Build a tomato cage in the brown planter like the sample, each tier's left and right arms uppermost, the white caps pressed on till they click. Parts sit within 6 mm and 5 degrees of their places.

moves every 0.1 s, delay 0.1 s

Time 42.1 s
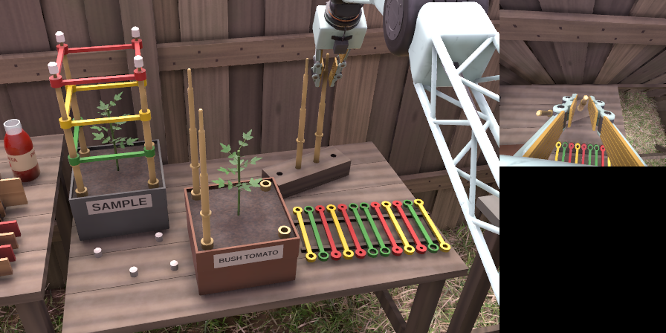C536 R558663585497590543600500507030e570562433

R500508500
hold
hold
hold
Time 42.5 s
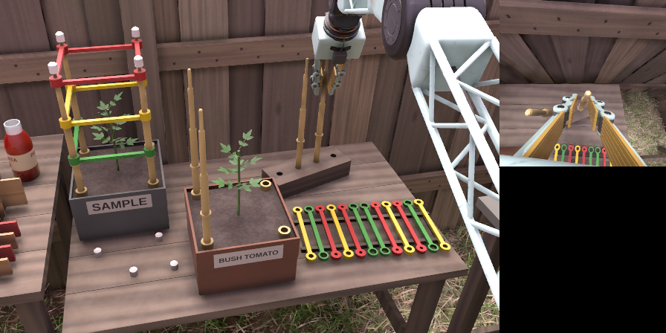C536 R558667585497590544600500507030e570564433

R500500500500500500470
R500500500
hold
hold
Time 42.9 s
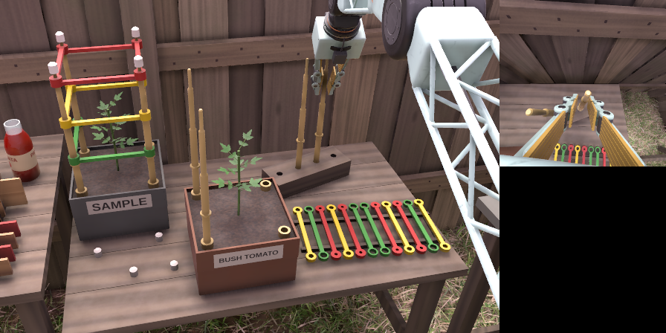C536 R558667585497590544600500507021e570564433

hold
hold
R500498500
R500488500
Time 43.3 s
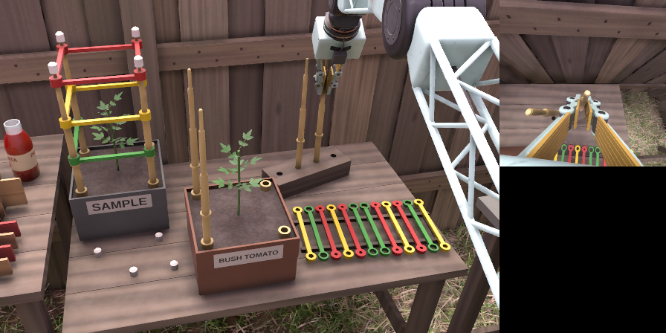C536 R558667585497590544600500507011e570564433

R500476500
R500463499
R500458499
R503462492
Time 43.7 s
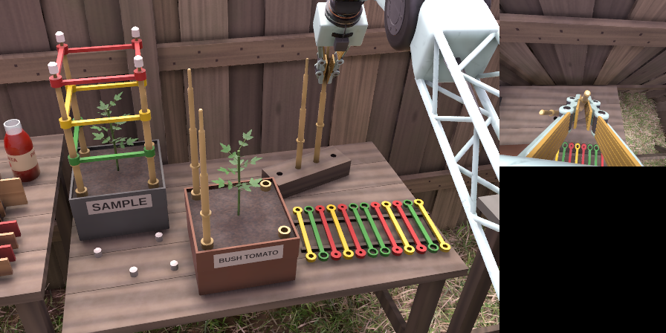C536 R558656585497590544600500507011e570560432

R505470484500499500500
R503475473500498500500
R498478464499497500500
R490481459498497500500
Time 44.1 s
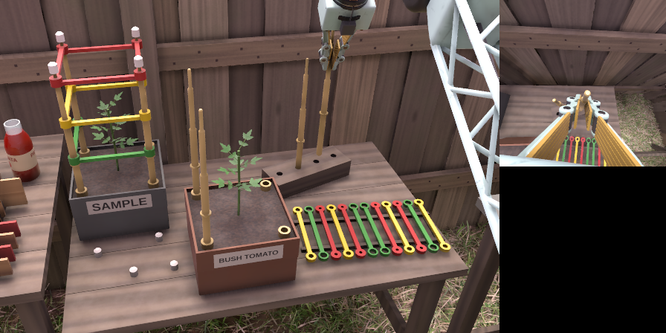C536 R559644577496589546600500509011e571543425

R480481458497497499500
R472482459497496499500
R469482460497496499500
R468483462497497500500
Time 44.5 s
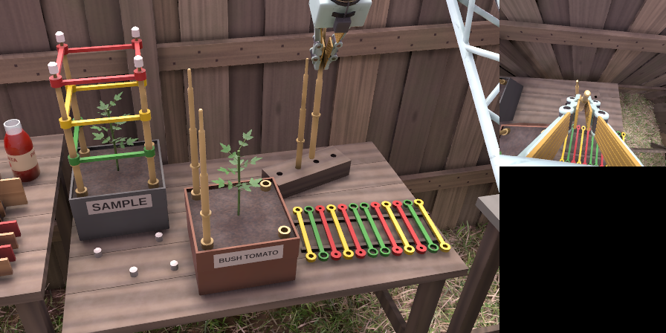C536 R549636559494589546599499515011e568521413

R467484462497497500500
R466484462497496500500
R466483462498496500500
R467483462498496500500
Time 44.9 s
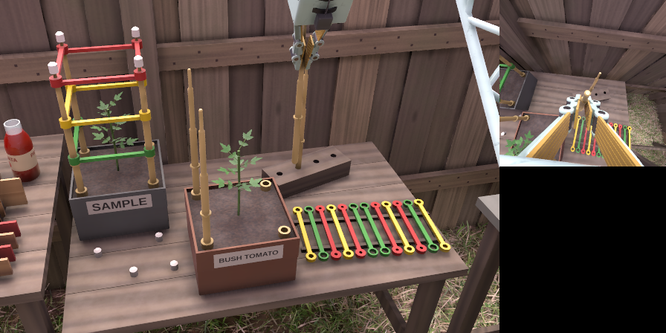C536 R535629544492589545598499519011e561507401

R467484463498496500500
R470486467498497500500
R474488471498497500500
R481491479
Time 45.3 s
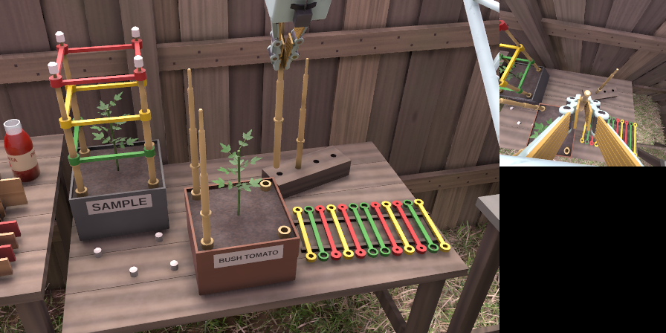C536 R521622529490589544597499524011e555496390

R487494486498498501500
R493497494
hold
hold
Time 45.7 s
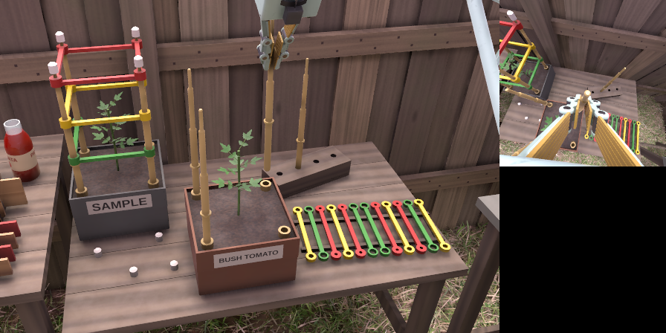C536 R516620524489590543597500526011e553492385

hold
R500503500
R499508500
R499513500
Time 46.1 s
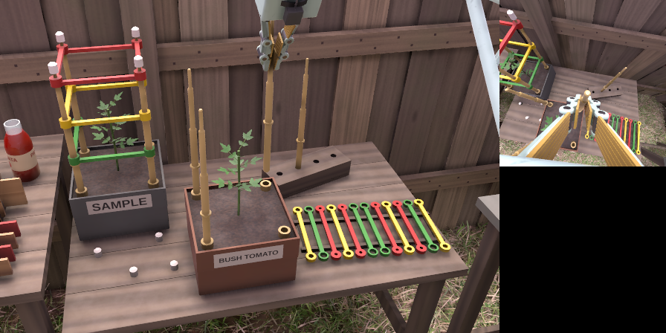C536 R516621524488590542597500526011e553493386

R500515499
R500515499
R500514500
R500510500
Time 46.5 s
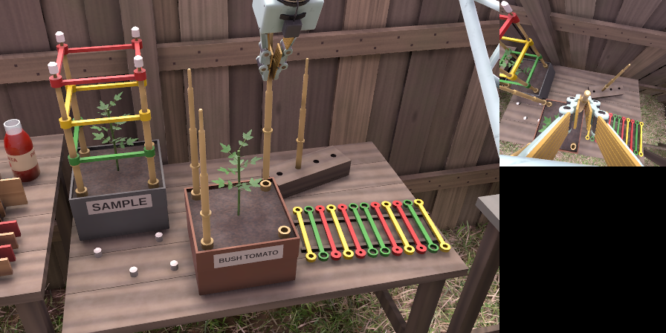C536 R516627524488590543597500526011e552494387

R500507500
R500505500
R500505500
R500505500
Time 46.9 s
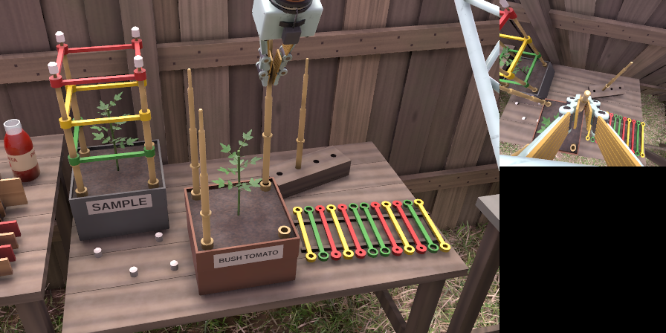C536 R516630524488590542597500526011e552496389

R500505500
R500507500
R500507499
R500505499
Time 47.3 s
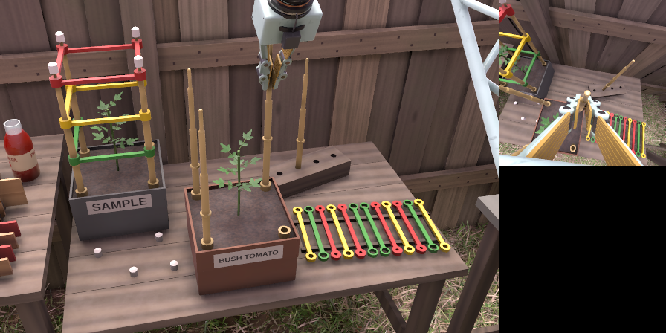C536 R516633524488590542597500526011e552497390

R500501500
hold
hold
R500516500
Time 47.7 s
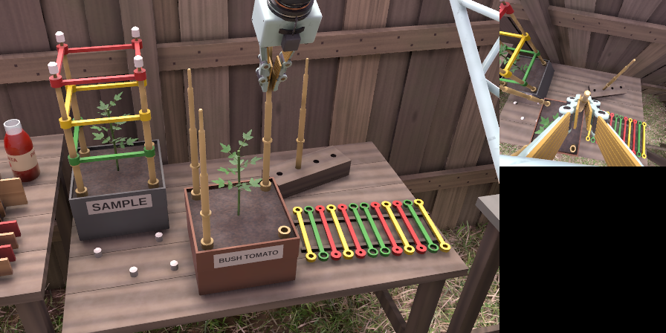C536 R516634524488590542597500526011e552497390

R500531500
R500536500
R500526499501500500528
R500512499
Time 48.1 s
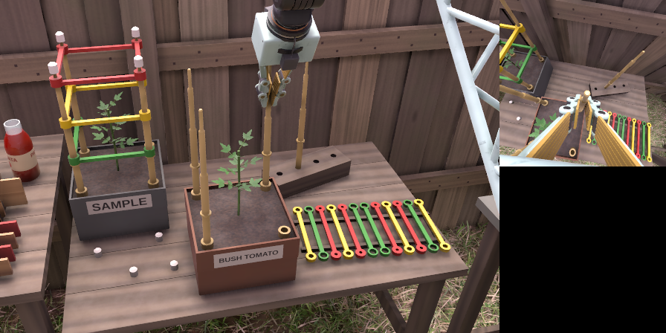C536 R516645524488590543597500526011e551501394

hold
hold
hold
hold
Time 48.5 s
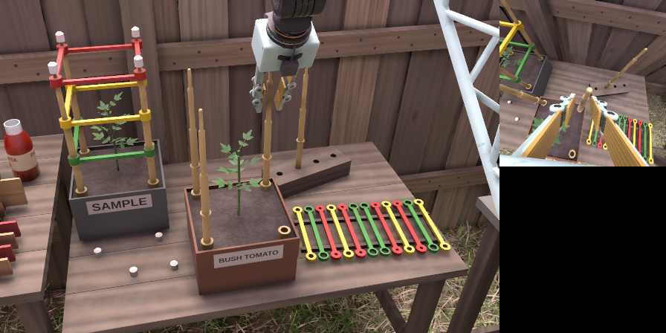C536 R516647524488589543597500526040e550502395

hold
hold
hold
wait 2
R497497512499501500500
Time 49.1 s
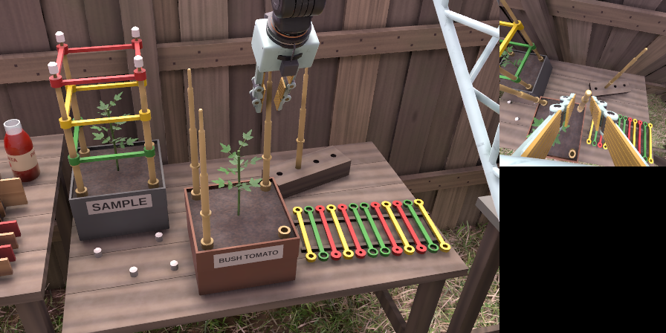C536 R516647524488590543597500526040e550502395

R494493526498503500500
R495490539497504499500
R500485546498505499500
R513483547499504500500
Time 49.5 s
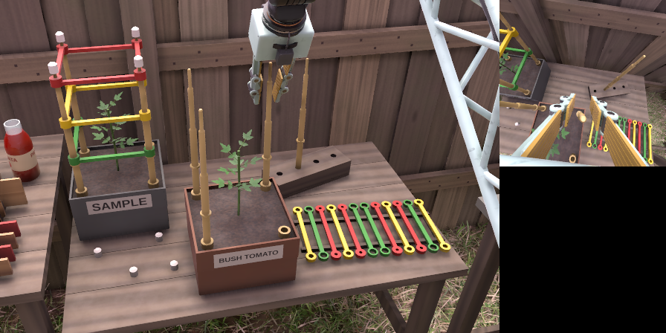C536 R514645533490591540597500522040e549509400

R525484545500503500500
R533484543501502500500
R533484543501502500500
R534485544501503500500
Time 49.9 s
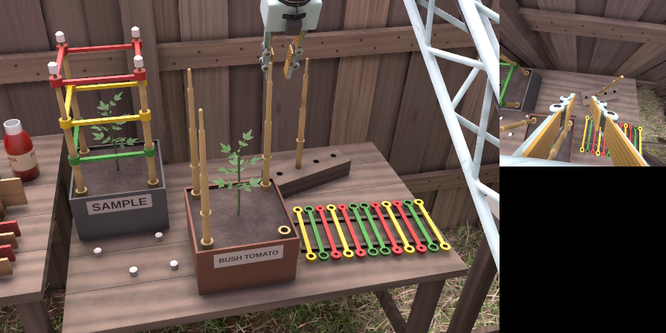C536 R524637552493592538598500518040e553521411

R532486544501503500500
R529489540501503500500
R524492535
R517495526502501500500
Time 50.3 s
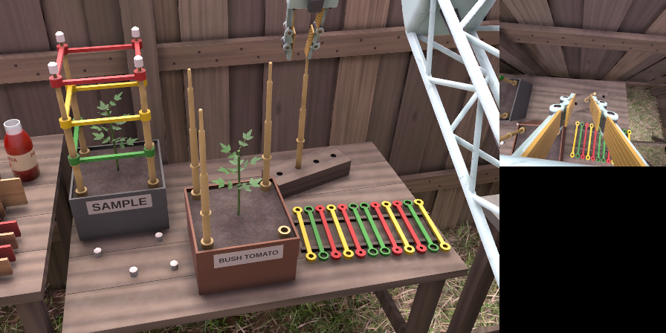C536 R539631570495593536599501514040e561544425

R511498517
R505500509502501499500
hold
hold
